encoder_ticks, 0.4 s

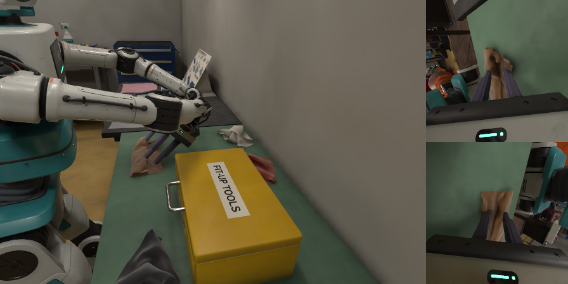R joints 74 1 -98 51 122 -95 -30, 365 28 33, -68 15 -72, -71 14 70, 32. L joints 82 14 -111 55 -63 106 118, 396 166 33, -68 14 -72, 70 -15 -69, 32. Torso joints 364. Base. Camera 215 -765 511, 40 79 -46, 90 -43 3
2896,2058,938,2629,3432,964,1708,32,2976,2205,786,2676,1335,3249,3393,32,364,0,0,2048

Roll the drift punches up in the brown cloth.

2976,2112,905,2805,3373,1070,1807,43,3047,2294,795,2869,1285,3123,3478,41,364,0,0,2048
